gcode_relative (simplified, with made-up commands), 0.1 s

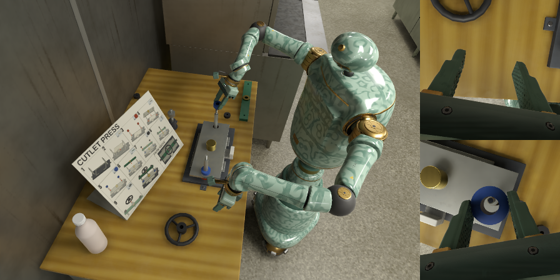R 505 -180 1154, 44 10 -89, 21 -98 -1, 42. L 586 319 1119, 32 -14 -94, -42 -91 -1, 58. Base. Camera 719 810 2051, -12 -64 -76, -99 15 3

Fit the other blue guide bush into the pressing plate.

T1 G91 G1 X0.8 Y-0.1 Z-6.5 A0.0 B0.0 C0.0 S31.8
